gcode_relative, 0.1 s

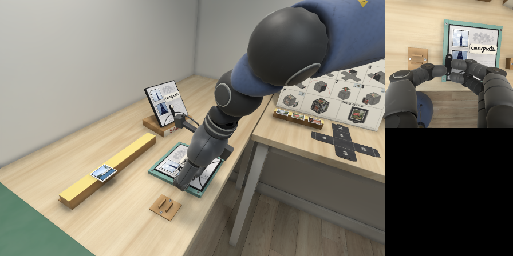R 568 -580 51, 29 -19 -94, -32 -94 10, 6, tips 0 -16 159, 15 13 161, -15 13 161. Base. Camera 517 -213 415, 12 -84 -52, -98 -18 7

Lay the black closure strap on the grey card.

G91 G1 X-3.5 Y-8.6 Z-1.5 A1.8 B3.0 C-0.1 S0.0
